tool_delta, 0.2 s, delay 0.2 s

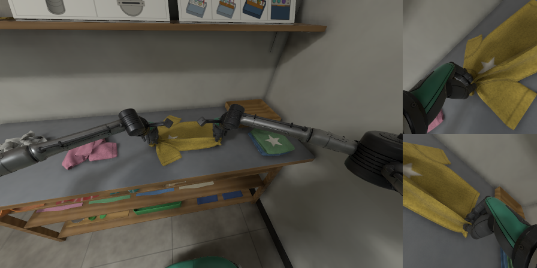R 80 439 457, -1 100 2, -13 -2 99, 0, tips 16 31 123, 21 45 124, 5 45 124, -12 47 122, -28 49 109. L -200 440 420, -1 100 1, 14 1 -99, 0, tips 23 -46 122, 22 -62 125, 8 -48 126, -12 -51 122, -28 -52 109. Base. Head -9 34. Camera 1282, 1 68 74, 100 -2 0

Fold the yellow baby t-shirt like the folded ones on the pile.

R500500457498500499500t503533486i498482490m500493495r500500500l500500500 L500503457502500499500t497472484i498516493m497511494r500500500l500500500 B500500500 E499500
